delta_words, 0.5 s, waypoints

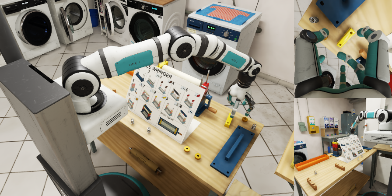R 456 774 791, -1 100 0, -70 0 71, 80, tips 0 -67 147, 64 -21 147, -5 -6 132, -40 55 147, -64 -21 147. Base. Camera 879, 0 67 75, 100 1 0

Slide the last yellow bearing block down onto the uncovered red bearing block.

R right 7 down 35 near 4 ccw 14 open 1t500500500i500500500m500500500r500500500l500500500 B500500500
